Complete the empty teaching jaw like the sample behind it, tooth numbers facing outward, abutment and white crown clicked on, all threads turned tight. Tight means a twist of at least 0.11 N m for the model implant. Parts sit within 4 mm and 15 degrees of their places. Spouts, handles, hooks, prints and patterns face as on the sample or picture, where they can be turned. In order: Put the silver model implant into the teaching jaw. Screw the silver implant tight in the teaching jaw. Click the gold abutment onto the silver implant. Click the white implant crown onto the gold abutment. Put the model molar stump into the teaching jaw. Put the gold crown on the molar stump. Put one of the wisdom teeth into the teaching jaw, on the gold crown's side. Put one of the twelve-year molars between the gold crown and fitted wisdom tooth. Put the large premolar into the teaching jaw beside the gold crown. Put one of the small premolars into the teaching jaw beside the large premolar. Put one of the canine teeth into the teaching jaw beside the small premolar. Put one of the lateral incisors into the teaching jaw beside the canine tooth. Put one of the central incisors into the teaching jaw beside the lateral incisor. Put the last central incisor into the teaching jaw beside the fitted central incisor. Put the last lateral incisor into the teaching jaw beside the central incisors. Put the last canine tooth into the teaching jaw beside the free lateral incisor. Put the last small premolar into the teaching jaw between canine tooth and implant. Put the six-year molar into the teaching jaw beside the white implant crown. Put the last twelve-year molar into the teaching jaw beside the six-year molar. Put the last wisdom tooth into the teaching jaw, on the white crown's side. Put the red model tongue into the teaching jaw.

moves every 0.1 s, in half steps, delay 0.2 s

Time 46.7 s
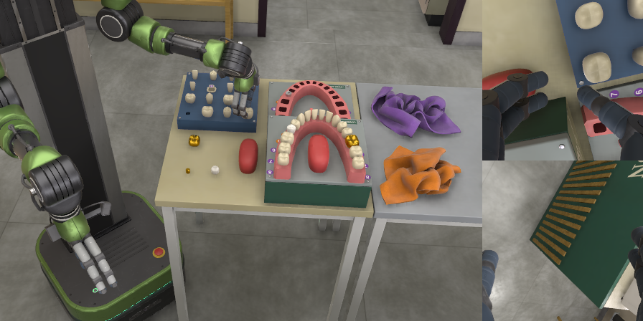C546 R428738401532585458552447433126t500425646i512574647m488574647e366692481 L504766563500600501542499591028t500523645i512478647m488478646e420697580

L379502387498514501500
L380506389498514501500
L380508391497512503500
L398514406497512503500
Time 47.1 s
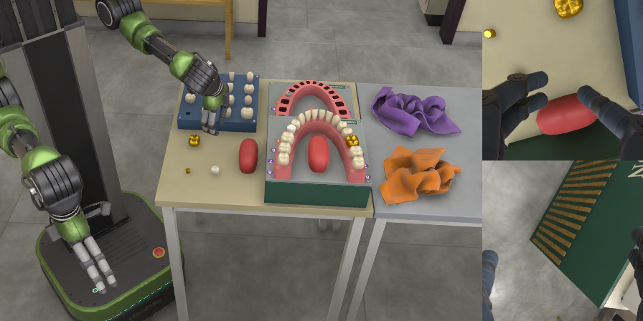C546 R428738401532585458552447433126t500425646i512574647m488574647e367692481 L483766543501600501550499587028t500523645i512478647m488478646e418696591

L420520426499510503500
L450516454
L473510477
hold
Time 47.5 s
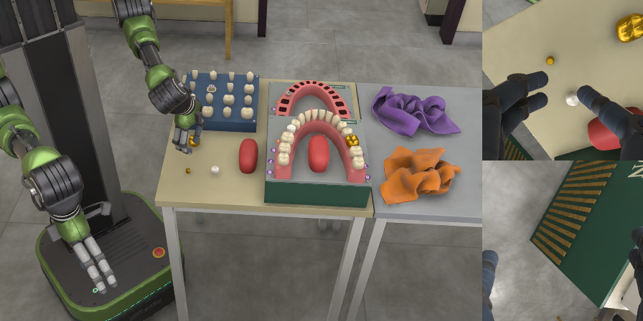C546 R428738401532585458552447433126t500425646i512574647m488574647e367692481 L467769528501600501556499583028t500523645i512478647m488478646e426697593

hold
hold
hold
hold
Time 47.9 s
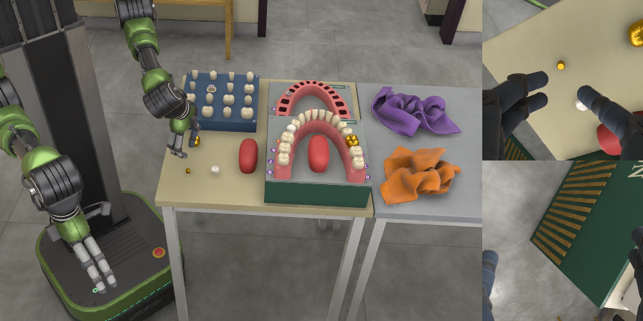C546 R428738401532585458552447433126t500425646i512574647m488574647e366692481 L464769526500600500556500583028t500523645i512478647m488478646e428697592

L501500502
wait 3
R499502503 L501502502
R499514503e502514499 L501514502e500514500
R499530503e502532499 L500532500e500532500
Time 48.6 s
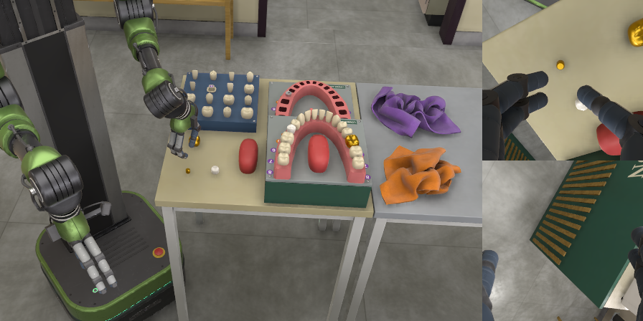C546 R428738401532585458552447433126t500425646i512574647m488574647e367692481 L465770526500600500556500583028t500523645i512478647m488478646e428697591

R499546503e502546499 L498548501e500546500
R498552501e502550499 L498554501e500550500
R498550501e501550497 L499550503e500550500
R498538501e501544497 L499538503e500546500
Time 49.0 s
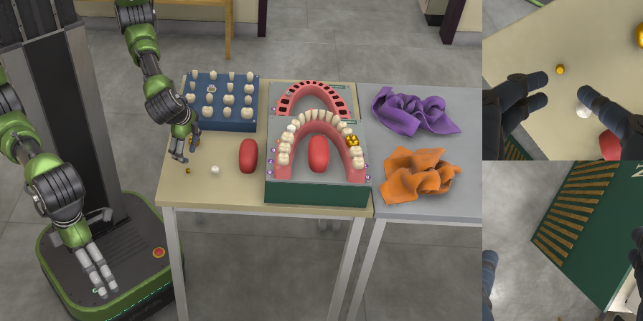C546 R428744401532585458552447433126t500425646i512574647m488574647e366696481 L465776526500600500556500583028t500523645i512478647m488478646e428701591

R499520503
hold
hold
hold
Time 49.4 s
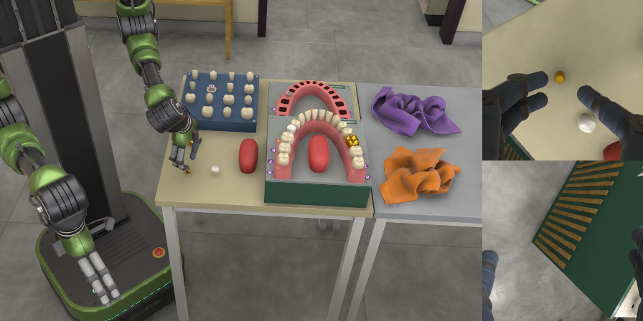C546 R428750401532585458552447433126t500425646i512574647m488574647e366704481 L465782526500600500556500583028t500523645i512478647m488478646e428709592

hold
L500502500
L499516498
L499530498
L497538499498500501500
L498534501
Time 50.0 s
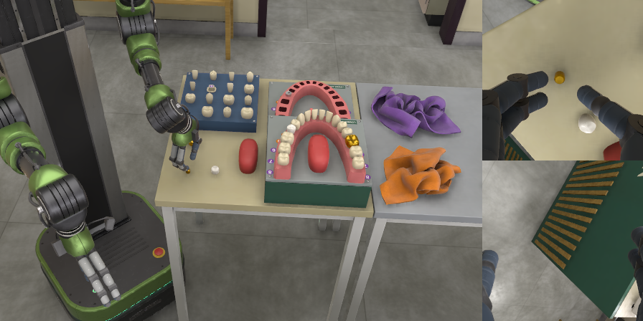C546 R428750401532585458552447433126t500425646i512574647m488574647e366704481 L465783526500600500556500583028t500523645i512478647m488478646e428709591

L498522501
hold
L500502500
hold
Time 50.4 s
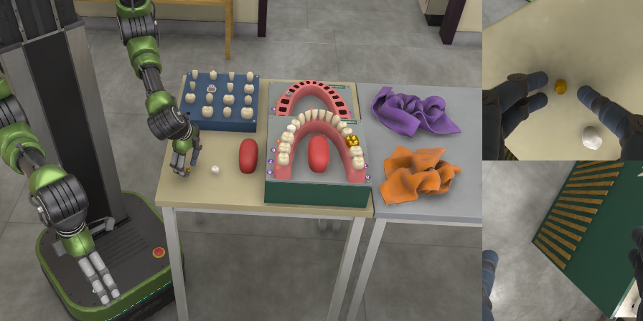C546 R428750401532585458552447433126t500425646i512574647m488574647e366704481 L465789525500600500556500583028t500523645i512478647m488478646e428710590

hold
L499502503t500495500i500506500m500504500
L499504503
Lt500495500
Lt500495500i500506500m500504500
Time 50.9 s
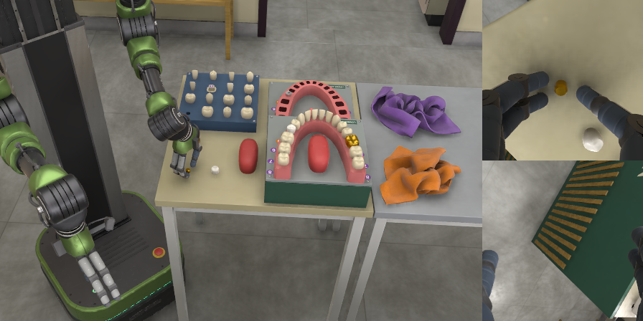C546 R428750401532585458552447433126t500425646i512574647m488574647e366704481 L465789525500600499556501583025t500521645i512480647m488480646e428710590

Lt500495500i500506500m500504500
Lt500495500i500506500m500504500
Lt500495500i500506499m500504500
Lt500495500i500506499m500504500
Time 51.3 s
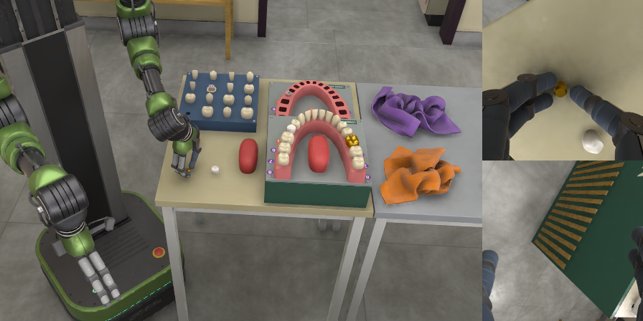C546 R428750401532585458552447433126t500425646i512574647m488574647e366704481 L465790525500600499556501583013t500515645i512487647m488484646e428710590

Lt500495500i500505500m500504500
Lt500501500i500499500m500504500
Lt500501500i500499500m500504501
Li500500499m500504500
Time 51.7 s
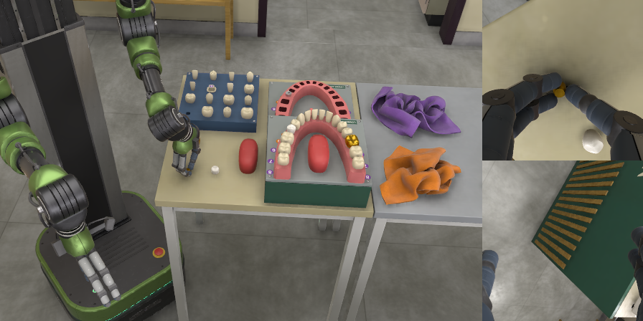C546 R428750401532585458552447433126t500425646i512574647m488574647e366704481 L465790525500600499556501583005t500511646i512490647m488488646e428710590

Lm500505500
Lt500497499i500503499m500502499
Lt500493497i500505498m500503498
L500496500t500490495i500507497m500505497
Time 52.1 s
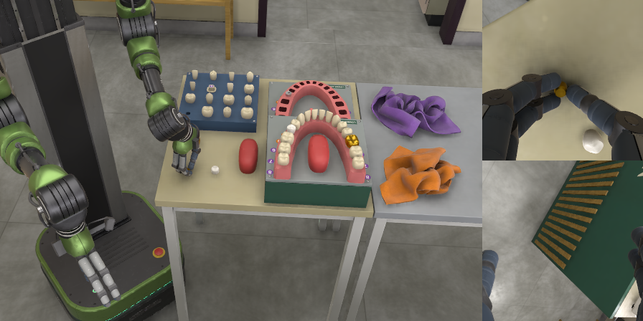C546 R428750401532585458552447433126t500425646i512574647m488574647e366704481 L465790525500600499556501583005t500513646i512490647m488492647e428710590

L500494500t500491496
L500488500t500495498i500504498m500504498
L501478502500502500500i500504499
L506468504
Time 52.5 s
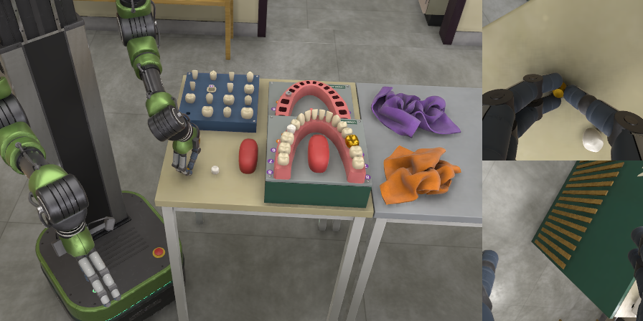C546 R428750401532585458552447433126t500425646i512574647m488574647e366704481 L465789525500600499556501583001t500510644i512491646m488492646e428710590

L523454513502506499500
L548442524502510499500
L581438540500514500500
L605442555500518500500
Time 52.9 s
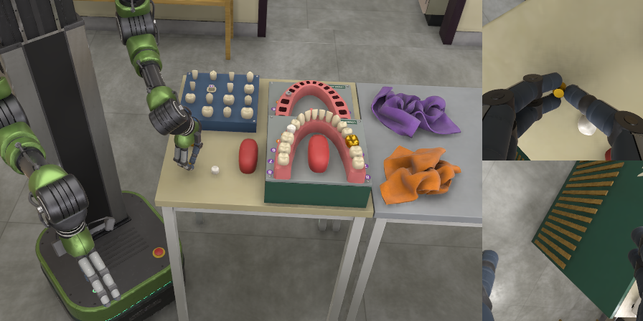C546 R428750401532585458552447433126t500425646i512574647m488574647e366704481 L467783526500600500558500581002t500510645i512491647m488492646e427709591

L622452566499520498500t500494498i500505498m500505498
L628460577501520497500t500493497i500506497
L628466585501520497500m500506498
L626468590501520497500
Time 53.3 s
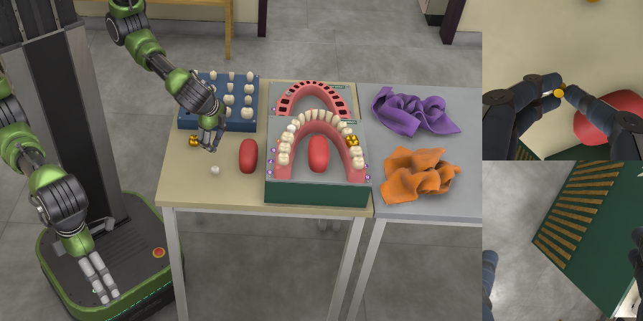C546 R428750401532585458552447433126t500425646i512574647m488574647e366704481 L486773536499600499566501575002t500510645i512491646m488492646e422709591

L620468597501520497500i500506498
L615468602501520497500
L611468608501520496500
L606468614501520496500
